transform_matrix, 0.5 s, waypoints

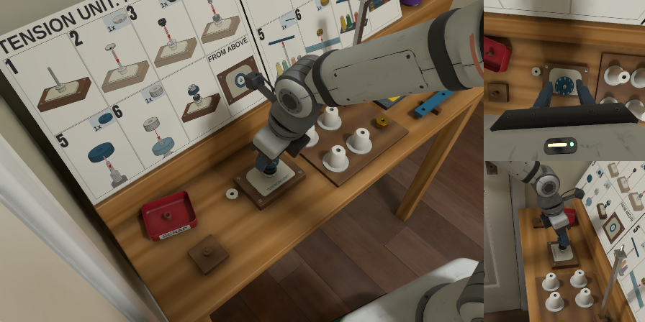R 456 175 86, 27 12 -96, 41 -91 0, 46. Camera 53 379 676, 56 -21 -80, -41 -91 -6
matrix: 0.874 0.406 0.267 0.456 0.389 -0.914 0.118 0.175 0.292 0.001 -0.956 0.086; gripper: 0.046

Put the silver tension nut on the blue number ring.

matrix: 0.780 0.586 0.220 0.456 0.574 -0.810 0.124 0.186 0.250 0.030 -0.968 0.121
